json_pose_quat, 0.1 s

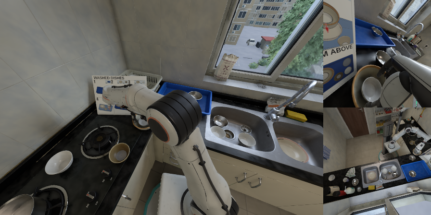R 483 353 885, 0 0 -100, 38 -93 0, 62, tips 21 8 176, 21 119 178, 9 64 89, -13 61 79, -31 59 72. Base. Camera 22 169 1480, 70 9 -71, 13 -99 0
{"arm": {"position": [0.483, 0.353, 0.885], "rotation": [0.002, 0.981, 0.192, -0.001], "gripper": 0.062, "thumb": [0.021, 0.008, 0.176], "index": [0.021, 0.119, 0.178], "middle": [0.009, 0.064, 0.089], "ring": [-0.013, 0.061, 0.079], "little": [-0.031, 0.059, 0.072]}, "base": [0.000, 0.000, 0.000]}

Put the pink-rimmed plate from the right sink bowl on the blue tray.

{"arm": {"position": [0.482, 0.354, 0.912], "rotation": [0.002, 0.981, 0.192, -0.002], "gripper": 0.059, "thumb": [0.021, 0.012, 0.176], "middle": [0.009, 0.063, 0.096], "ring": [-0.014, 0.059, 0.083], "little": [-0.031, 0.058, 0.076]}}
